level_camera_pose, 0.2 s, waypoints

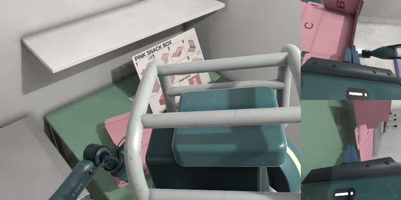R 32 862 818, -75 53 -40, -47 -85 -24, 0. L -32 807 591, 59 75 30, 45 0 -89, 1. Base. Camera 1727, 0 64 77, 100 0 0
R508715455425553460453415476000 L492702398559575530545500411001 B500500500

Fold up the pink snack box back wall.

R504713453425553461453415476000 L492702398559575530545500411000
